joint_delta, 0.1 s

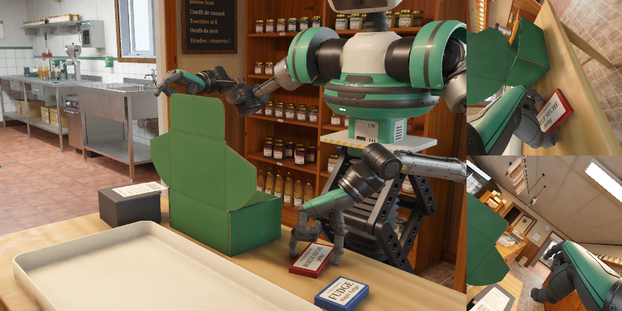R joints 11 59 -10 128 8 -38 53, 549 -248 271, 75 10 -65, 64 9 76, 44, tips 15 6 124, 15 87 126, 6 43 74, -10 41 66, -21 39 59. L joints 17 38 -19 101 55 -60 -57, 521 221 14, 38 16 -91, -37 93 1, 45, tips 15 -6 124, 15 -88 125, 6 -44 74, -10 -40 66, -22 -39 60. Torso joints 333. Base. Camera 1179 751 403, -63 -74 -22, -76 65 0

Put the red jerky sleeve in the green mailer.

R501500499500500500500501t500500500i500500500m500500499r500500500l500500500 L501500500499499499500499t500499500i501502500m500501501r500499500l500500499 B500500500
